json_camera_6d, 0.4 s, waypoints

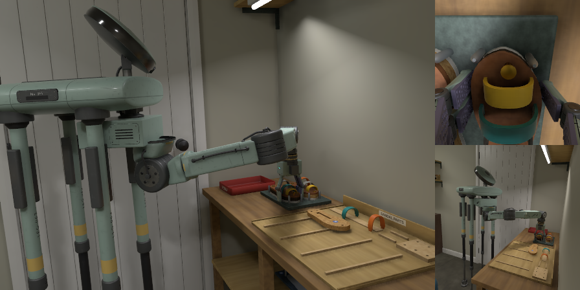R 286 203 1449, 5 98 18, -95 10 -29, 77. Base. Camera 1259, -6 -99 -15
{"arm": {"position": [0.286, 0.203, 1.449], "rotation": [0.305, 0.157, -0.939, -0.951, 0.099, -0.292], "gripper": 0.077}, "base": [0.000, 0.000, 0.000]}

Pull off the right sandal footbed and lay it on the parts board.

{"arm": {"position": [0.284, 0.180, 1.446], "rotation": [0.311, 0.120, -0.943, -0.949, 0.099, -0.300], "gripper": 0.077}, "base": [0.000, 0.000, 0.000]}
